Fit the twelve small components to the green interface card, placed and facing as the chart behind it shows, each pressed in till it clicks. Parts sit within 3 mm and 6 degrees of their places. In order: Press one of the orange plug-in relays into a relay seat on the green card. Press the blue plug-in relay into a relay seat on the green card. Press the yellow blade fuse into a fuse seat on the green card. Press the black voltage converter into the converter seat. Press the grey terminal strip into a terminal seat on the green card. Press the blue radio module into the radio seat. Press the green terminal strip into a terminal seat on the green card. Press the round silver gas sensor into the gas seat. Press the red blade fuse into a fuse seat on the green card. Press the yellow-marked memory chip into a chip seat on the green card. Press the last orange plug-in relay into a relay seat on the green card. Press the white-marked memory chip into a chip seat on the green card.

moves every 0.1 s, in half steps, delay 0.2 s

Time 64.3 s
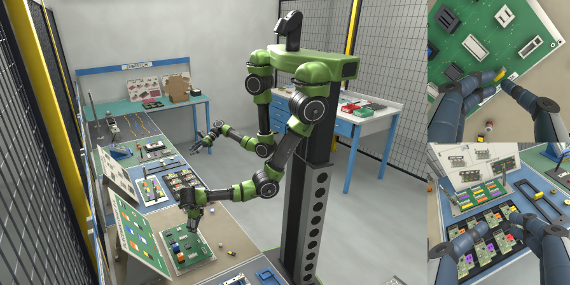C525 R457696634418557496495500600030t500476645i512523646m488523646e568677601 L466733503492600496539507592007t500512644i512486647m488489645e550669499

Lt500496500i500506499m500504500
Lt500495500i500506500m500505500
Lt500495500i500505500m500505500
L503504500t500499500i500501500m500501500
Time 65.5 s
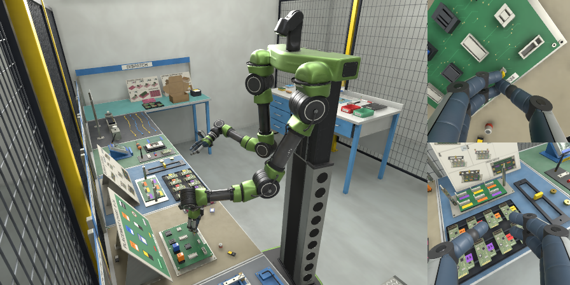C525 R458696635418557496495500600030t500476645i512523646m488523646e568676601 L466734503491599496539508592000t500503644i512496646m488497645e550669499

L501502499
L501500499
hold
hold
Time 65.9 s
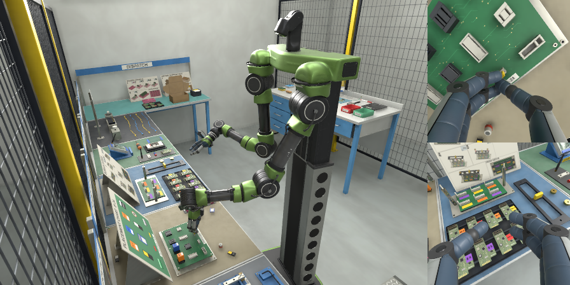C525 R457696635418557496495500600030t500476645i512523646m488523646e568677601 L466735503491599496539507592000t500503644i512496646m488497645e550669499

hold
L503500500t500494496i500506497m500504497
Lt500505500i500495500m500494500
L503498500t500518502i500483501m500482501
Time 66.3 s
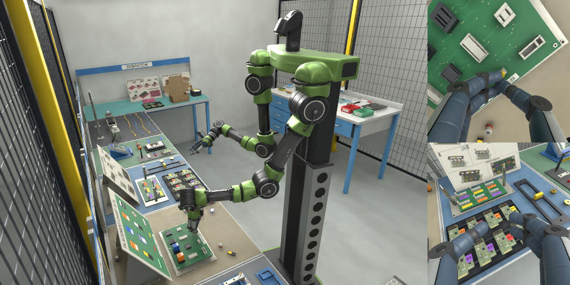C525 R457696635418557496495500600030t500476645i512523646m488523646e568677601 L466735503491600496539507592000t500503644i512496646m488497645e549669499

L503494500t500522502i500479501m500479501
L503480503500500503500m500484501
L505468514500504506500
L511470557501514510500
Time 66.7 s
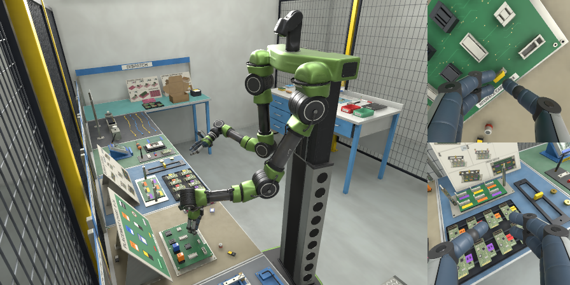C525 R457696634418557496495500600030t500476645i512523646m488523646e568677601 L466735503492600496539507592018t500518645i512483646m488483646e550669499

L517480606501524510500
L521500643501534504500
L520516657502536496500
L521530648501536489500
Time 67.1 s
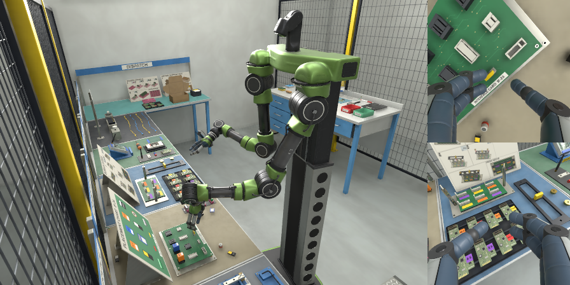C525 R457696634418557496495500600030t500476645i512523646m488523646e568677601 L467731510487599496544509590034t500526645i512475646m488475646e553670501

L518536630501532483500
L512532597500524482500
L508524566500516482500
L505514536
